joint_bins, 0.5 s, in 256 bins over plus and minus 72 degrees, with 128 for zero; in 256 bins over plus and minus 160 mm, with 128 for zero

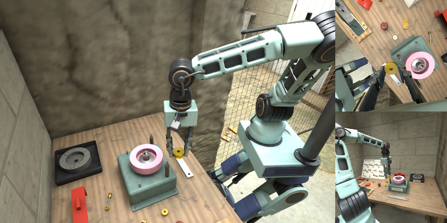R joints -85 28 -81 108 -149 -70 -97, 417 161 1024, 0 1 -100, 100 2 0, 39. Torso joints 306. Base. Camera 474 648 1527, -3 -82 -58, -100 4 0

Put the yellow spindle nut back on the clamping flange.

161 129 150 104 123 117 52 52 128 128 128 128
